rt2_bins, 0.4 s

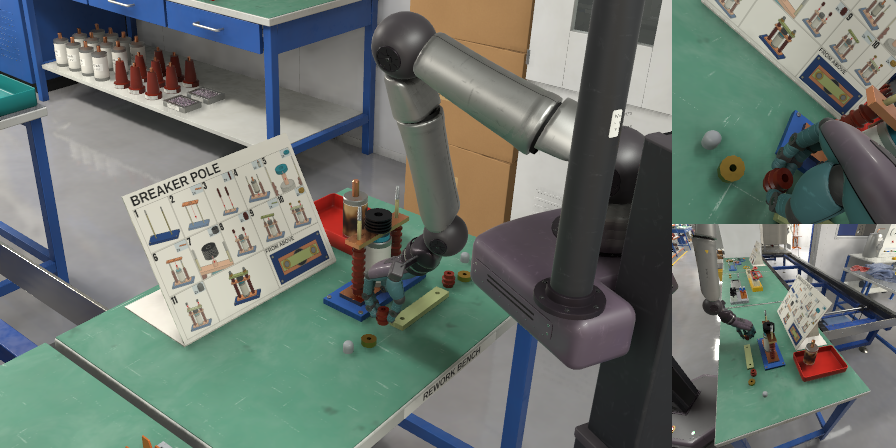R 417 159 847, 0 0 -100, 91 42 0, 18, tips 15 29 124, 23 62 125, 7 62 125, -10 40 59, -21 40 54. Camera -733 795 1756, 80 -37 -48, -42 -91 1

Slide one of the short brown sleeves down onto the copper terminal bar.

0 147 128 194 128 128 128 246 128 128 128 128 128 128 128 128 128 128 129 127 128 129 127
